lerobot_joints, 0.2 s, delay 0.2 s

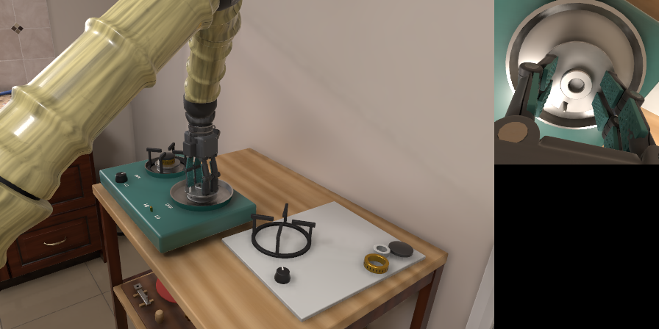R joints 130 9 34 98 -43 -50 57, 750 -11 104, 0 -1 -100, -14 -99 1, 56. Torso joints 648. Camera 19 -689 602, 74 53 -40, 60 -80 3
{"j1.pos": 130.4, "j2.pos": 8.7, "j3.pos": 34.4, "j4.pos": 97.7, "j5.pos": -42.9, "j6.pos": -50.0, "j7.pos": 57.5, "grip.pos": 50, "t1.pos": 648.1}

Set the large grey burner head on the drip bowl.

{"j1.pos": 131.6, "j2.pos": 10.1, "j3.pos": 35.4, "j4.pos": 98.0, "j5.pos": -43.1, "j6.pos": -51.8, "j7.pos": 57.4, "grip.pos": 50, "t1.pos": 649.0}
